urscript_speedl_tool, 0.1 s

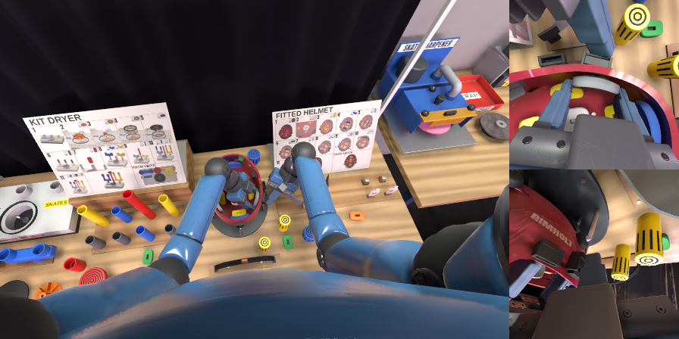R 55 840 336, -43 83 -36, 89 32 -34, 0. L -9 846 345, 45 89 -4, -17 4 -98, 59. Base. Head -8 61. Camera 965, 0 88 48, 100 0 0

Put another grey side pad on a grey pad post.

speedl(in_tool([0.001, -0.008, 0.005, 0.00, 0.00, 0.00]), a=5) # right
rq_move(255) # right
speedl(in_tool([0.012, -0.001, 0.012, 0.00, 0.00, 0.00]), a=5) # left
rq_move(122) # left
set_base([0.000, 0.000, 0.00])
set_head([0.00, 0.00])
